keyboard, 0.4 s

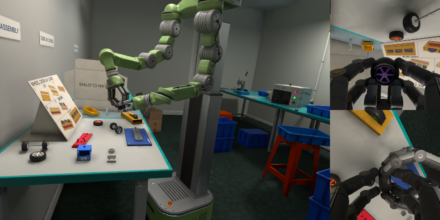R -215 228 1063, 35 93 -13, 87 -38 -33, 19, tips 19 -17 146, 18 17 146, -18 18 146, -18 -16 146. L -204 242 1058, -86 36 35, -37 1 -93, 30, tips 19 22 145, 18 -23 145, -18 -22 145, -18 22 145. Base. Camera 1159, 2 22 98, 100 -9 0

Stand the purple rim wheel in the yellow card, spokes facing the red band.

R> r1 x19 thumb 0 16 -8 index 0 -21 -11 middle 0 -21 -12 ring 0 21 -11 L> z3 thumb 1 33 15 index 0 -45 25 middle 0 -43 23 ring 0 42 24
